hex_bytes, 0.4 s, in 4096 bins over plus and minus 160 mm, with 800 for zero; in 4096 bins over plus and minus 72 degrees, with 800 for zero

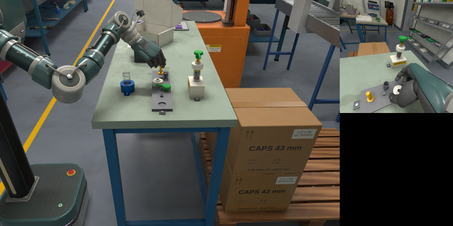R -43 458 1040, 26 89 37, 81 1 -59, 22, tips 14 21 124, 15 72 125, 6 44 74, -10 41 66, -22 39 60. Base. Camera 554, 1 56 83, 100 -2 0

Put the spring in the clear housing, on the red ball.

8C68B095E7FA80880BC55800800800800800800800800800800800800800800800800800800
